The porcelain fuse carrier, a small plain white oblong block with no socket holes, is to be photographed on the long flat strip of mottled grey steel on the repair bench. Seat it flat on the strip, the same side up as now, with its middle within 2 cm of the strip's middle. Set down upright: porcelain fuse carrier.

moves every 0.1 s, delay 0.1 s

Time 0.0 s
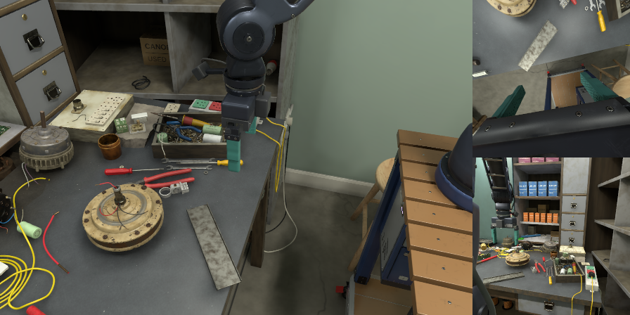C540 R504610389500600500528500596110e598469399

hold
R497500504
R492502510500501500500
R484504521500503500500
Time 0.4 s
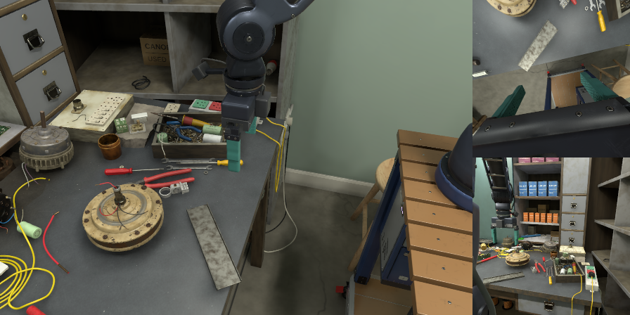C540 R504610389500600500528500596110e598469399

R476507532500506500500
R468510543500509500500
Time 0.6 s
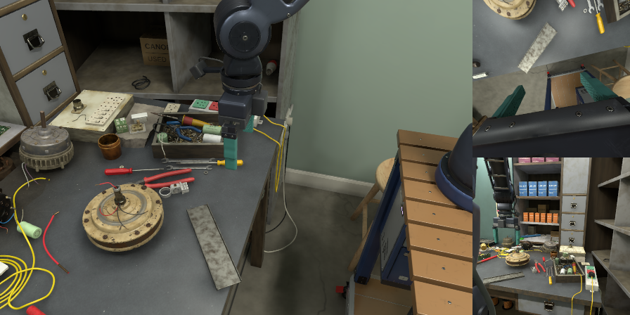C540 R502611391500600500529500596110e596470399

R462512551500511500500
R459513556500513500500
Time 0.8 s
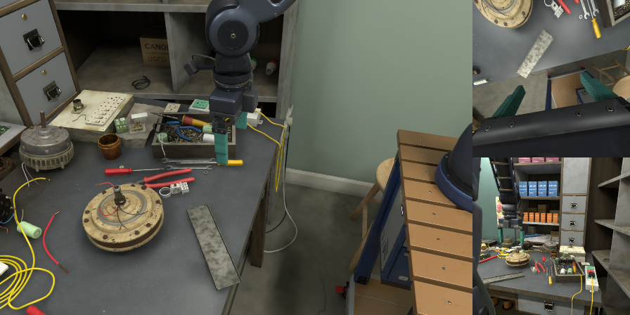C540 R498612397500600500533500594110e592471401

R457513558500515500460
R457513559500516500460
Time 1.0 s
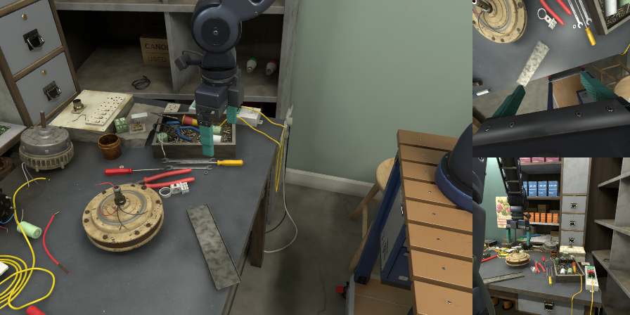C540 R491614405500600500539500592110e587474403

R457513559500516500460
R457513559500516501460
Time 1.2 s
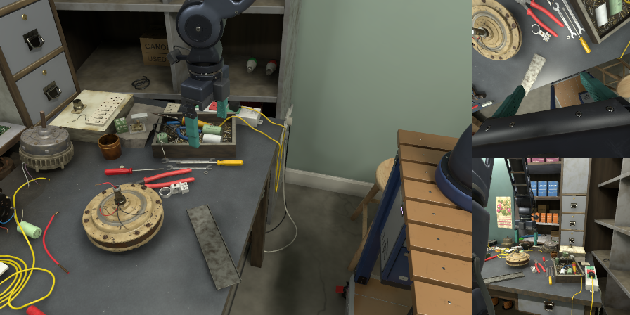C540 R485616415501600500547500588106e580477406

R456512559501516501478
R456512558501516501500
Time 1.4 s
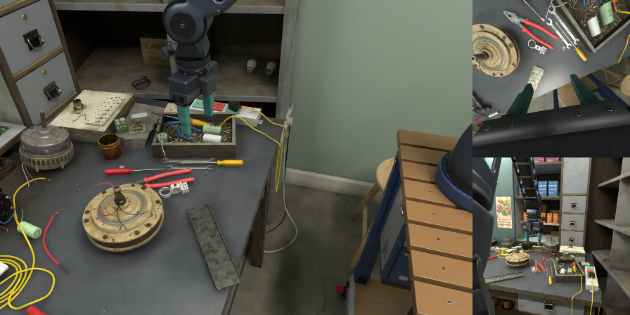C540 R478618424501600499554500584070e574480409

R456513559501516500500
R457513558500516500500
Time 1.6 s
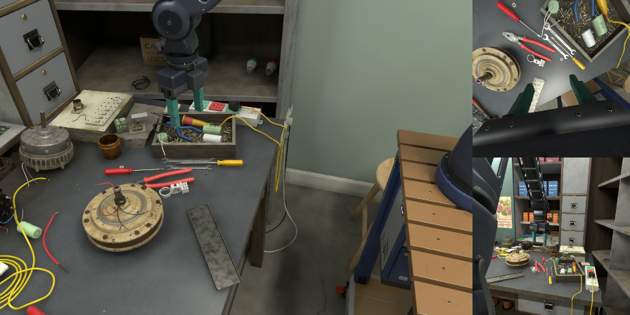C540 R471620433500600500561500579066e568484411

R457513559500517500500
R457513558500516501500
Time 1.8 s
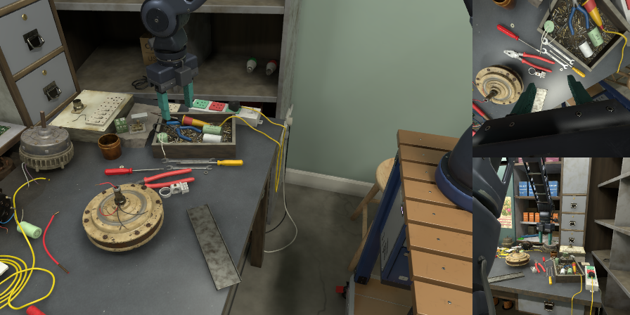C540 R463623445501600500570500572062e559492416

R457513558500516501500
R457514559500516501500
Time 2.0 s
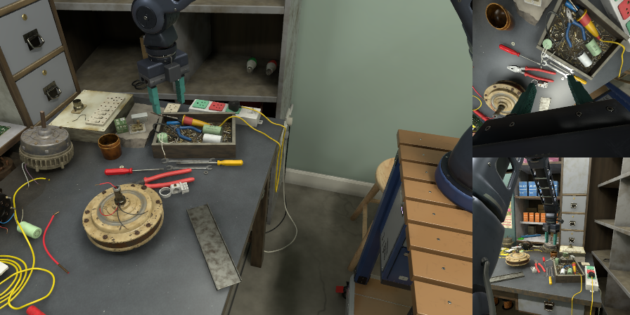C540 R458624451501600500574500567062e556494418

R457515559500516500500
R457518558500516500500
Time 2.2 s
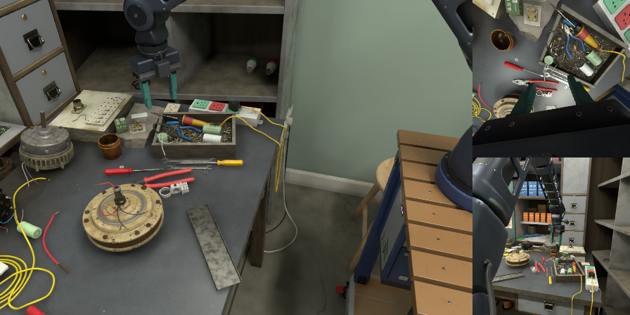C540 R451626461500600500580500560062e550500422

R458522557501516500500
R460527555501516501500
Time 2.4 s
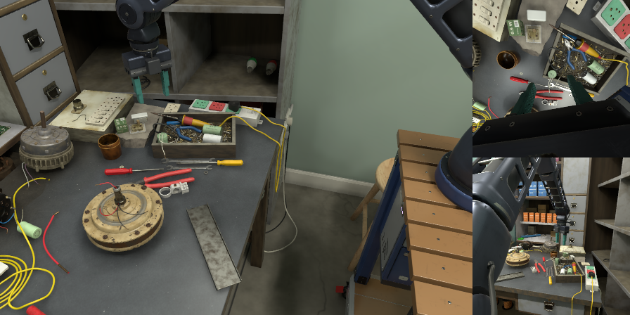C540 R444628470500600499585500553062e544508426

R461533552501516501500
R466538547500514501500
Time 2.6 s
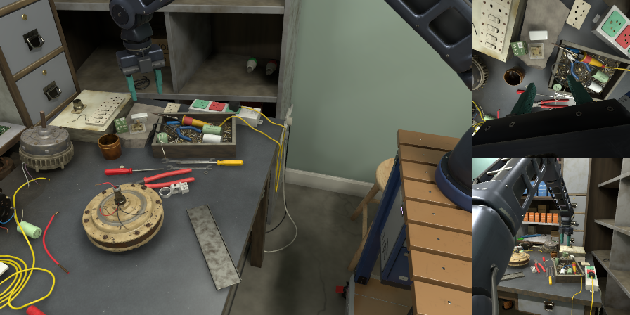C540 R436633481500600500590500543062e535520433

R470542540500512500500
R478539529500509500500
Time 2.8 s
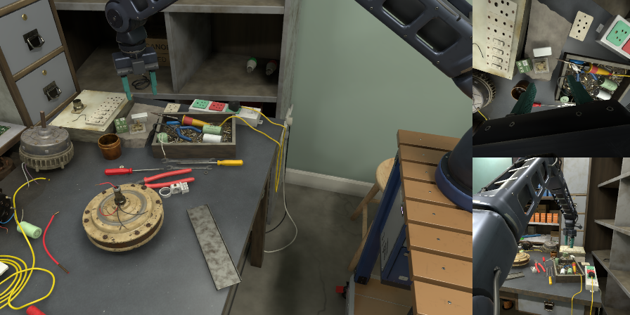C540 R431639488500600500593500536062e530529437

R485532520
R492522511500503501500
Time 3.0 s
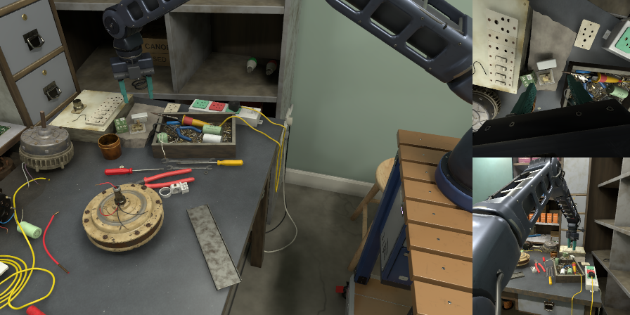C540 R428644492501600500595499532062e529534439

R496512505500502501500
hold
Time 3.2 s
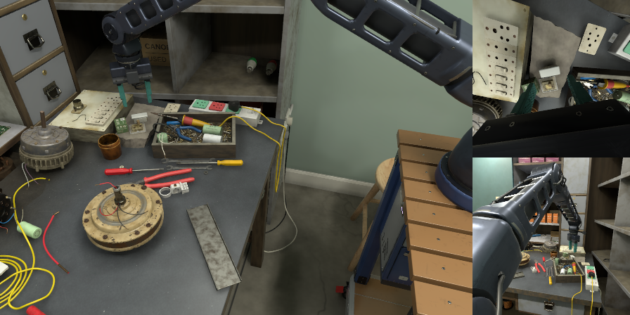C540 R426649494501600500595499530062e527538440

R499501500
hold
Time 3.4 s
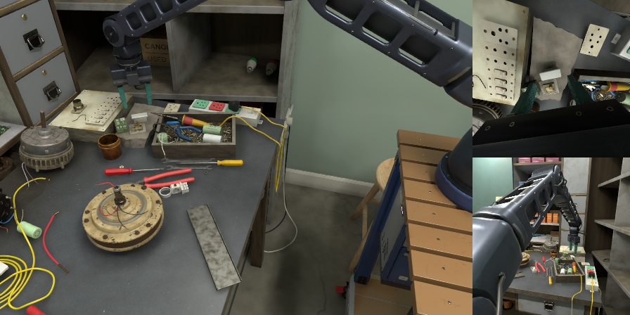C540 R426650495500600500596500529062e526539441

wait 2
R499508502
R499516503
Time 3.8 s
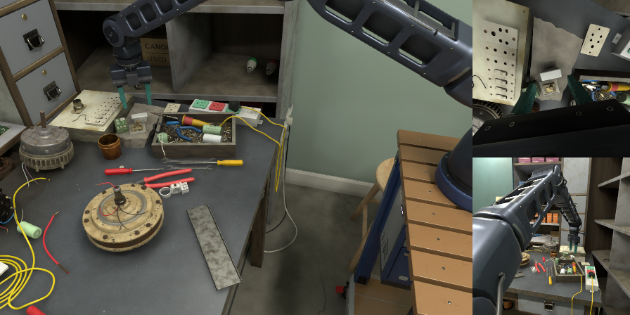C540 R426650495500600500596500529062e526539441

R498525503
R499529502
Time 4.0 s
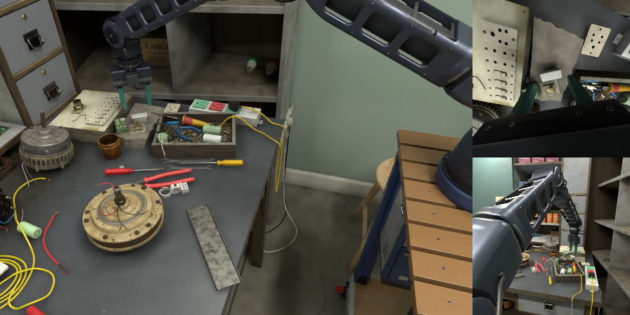C540 R426652495500600500596500529062e526540441

R499527501
R500524501
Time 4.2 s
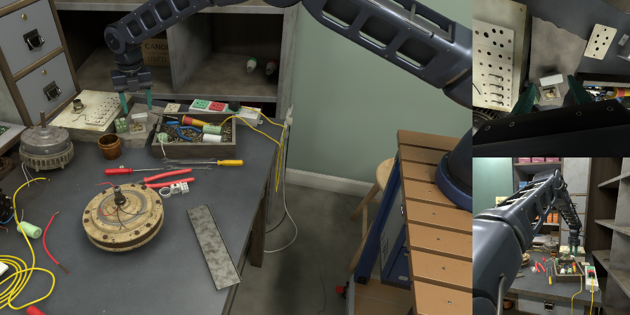C540 R425657496500600500596500529062e524544442

R500516500
hold
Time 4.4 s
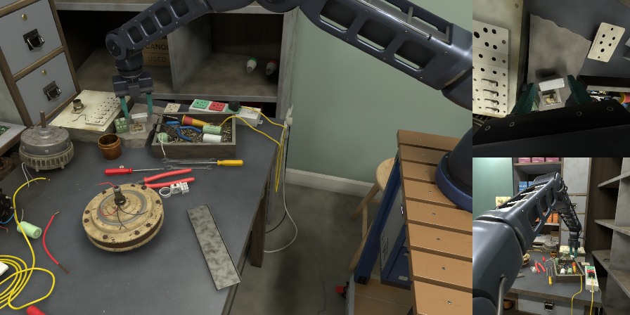C540 R426661496500600500596500529062e524546443

hold
hold
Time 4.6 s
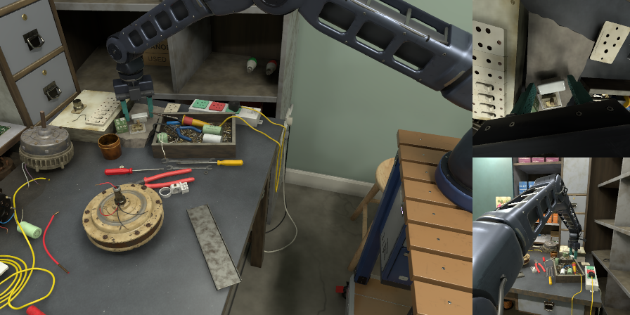C540 R425662496500600500596500529062e523547443

hold
R500500500500500500460
R500500500500500500460
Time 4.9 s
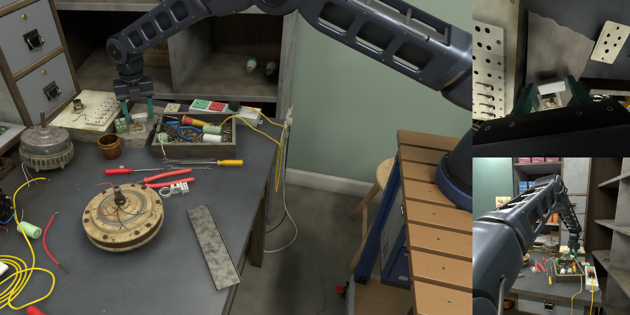C540 R425662496500600500596500529062e523547443

R500500500500500500460
R500499500500500500460
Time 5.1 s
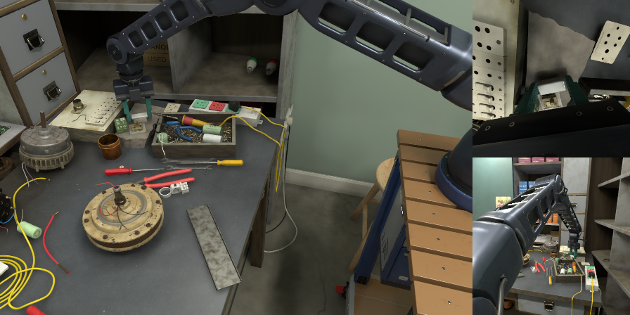C540 R425663496500600500596500529050e523547443

R500498500500500500490
R500493500500500500490
R500487500500500500490
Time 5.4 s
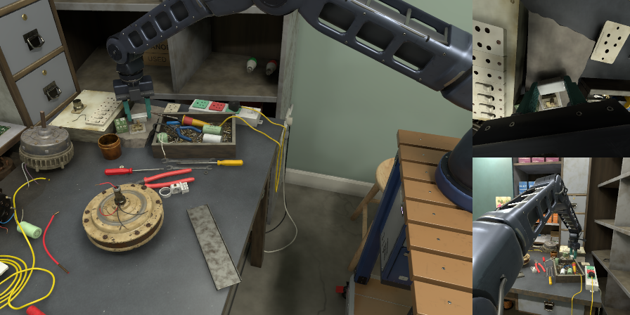C540 R425662496500600500596500529050e523547443

R500476500
R501466499
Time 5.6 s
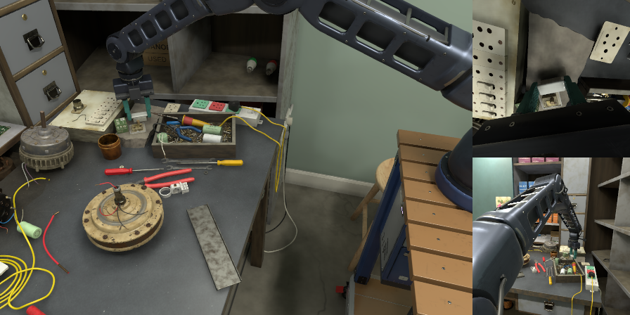C540 R425660496500600500596500529050e524545442

R503456494
R508452487500499500500
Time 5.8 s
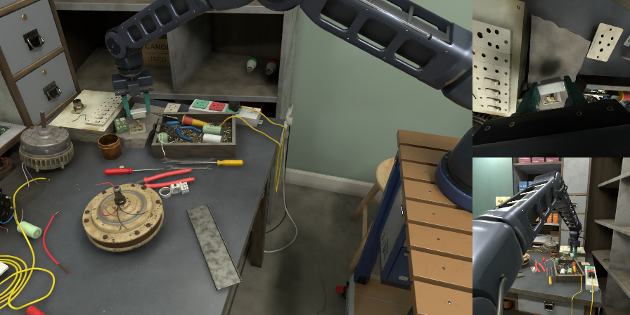C540 R425657496500600500596500529050e525543442

R513456475500498500500
R520465463500495500500
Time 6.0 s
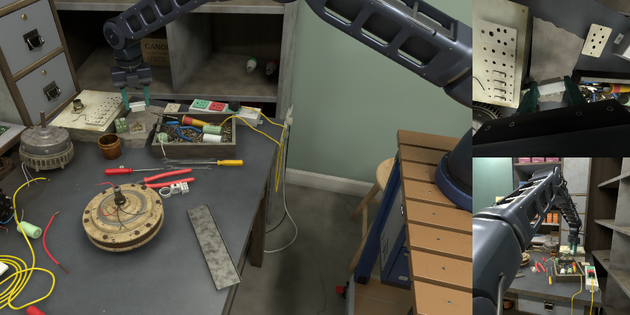C540 R427648494500600500596500529050e528535439

R525477453500492499500
R527486448500488499500
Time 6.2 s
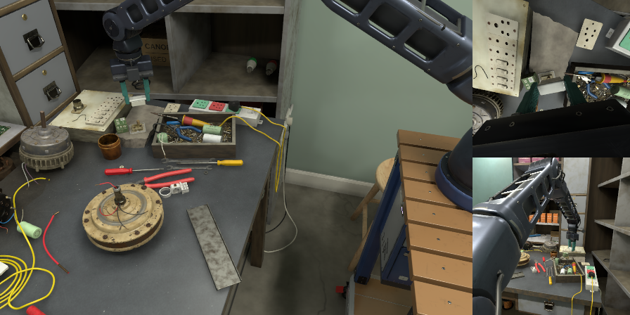C540 R429643490500600500595501531050e529531437

R529493447500483499500
R529497446500480500500
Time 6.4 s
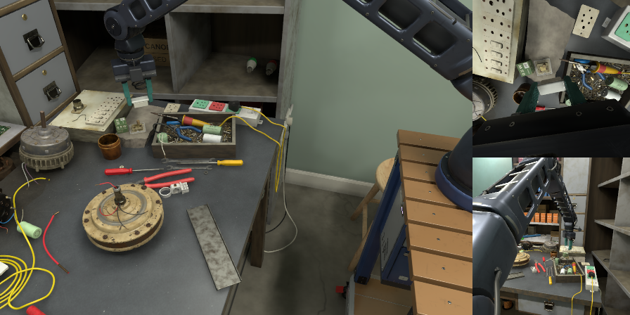C540 R434640480500600500593500538050e534521431

R530499446500477500500
R529499445500476500500
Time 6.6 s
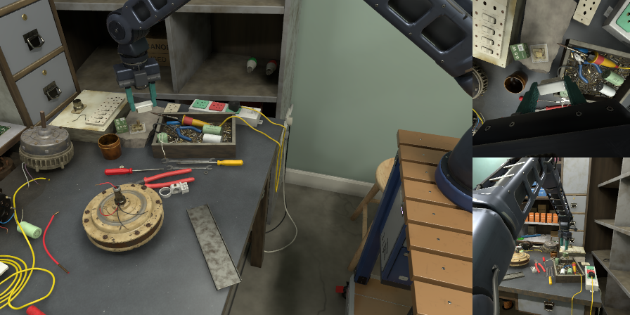C540 R437640474500600500589500545050e536518429

R529499445500475500500
R529499446500475500500
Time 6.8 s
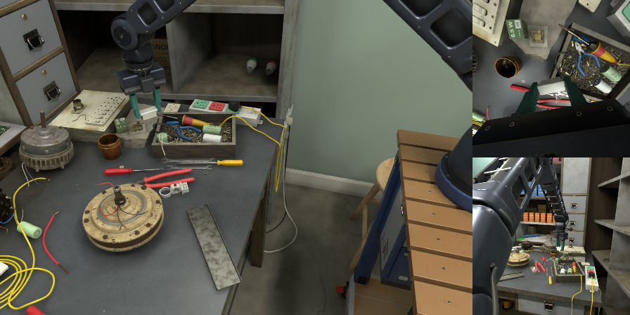C540 R443640463500600500581500559050e541510424

R529499445500474500500
R529499445500474499500
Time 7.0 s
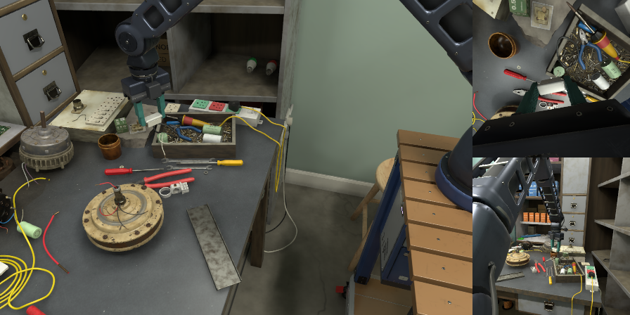C540 R446640457500600500574500567050e542508423

R530500445500474499500
R530500446500475499500
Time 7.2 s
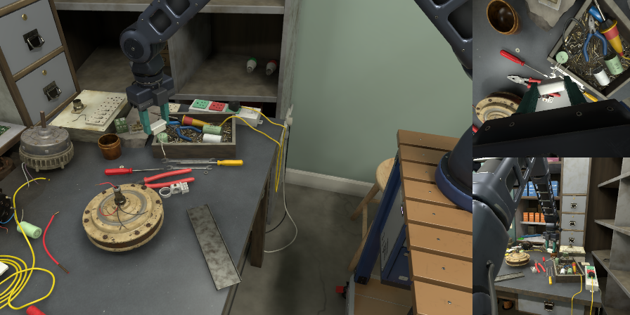C540 R450640448499600500564500577050e546504420

R529499445500475500500
R529499446500475500500
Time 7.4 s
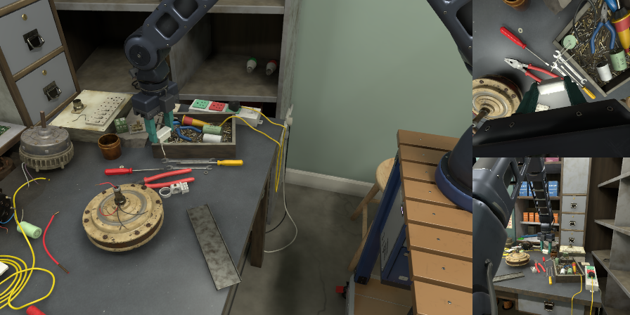C540 R456640437500600500550500587050e550499416

R529499445499475500500
R529500445499474499500
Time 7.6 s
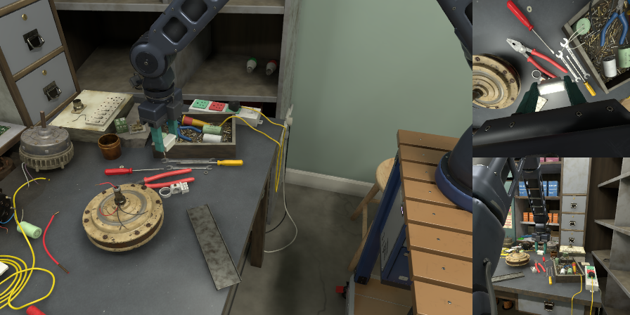C540 R459640431500600500541500591050e552497415

R529500445500474500500
R529500446500474500500
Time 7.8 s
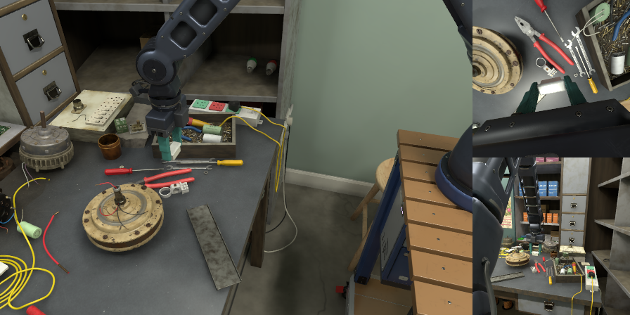C540 R464640422500600500528500596050e554495413

R530501446500475500500
R529503446500475500500
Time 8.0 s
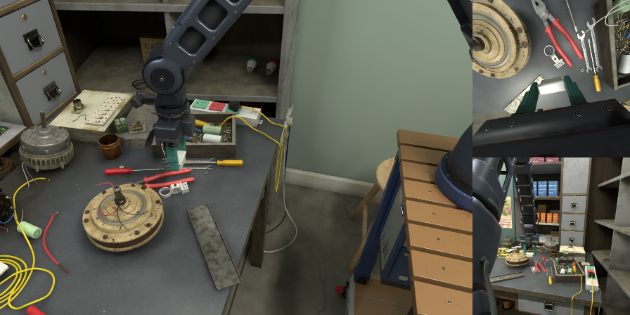C540 R468640414500600500514500599050e557492410

R529506446500475499500
R528511447500476500500
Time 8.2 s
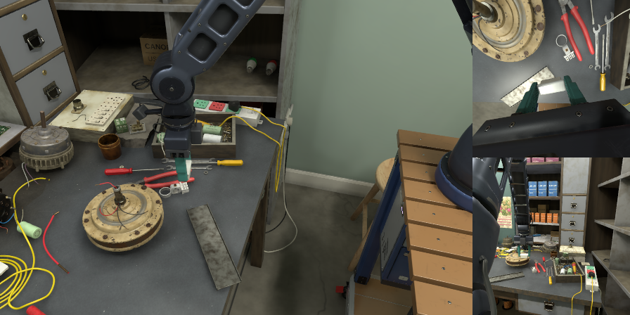C540 R474640403500600500497500600050e560490407

R528518449500478499500
R526523452500481500500
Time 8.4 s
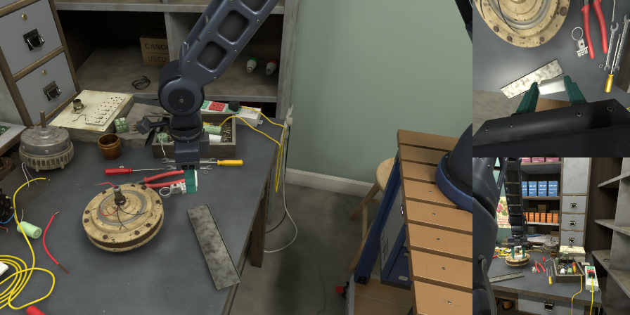C540 R478642395500600500483500599050e560489404

R522527460499484500500
R517527467499488500500
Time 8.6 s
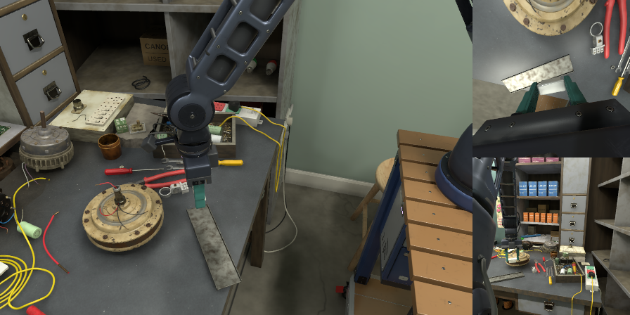C540 R482646387500600500473500596050e559490402

R512524478
R508519485500496500500
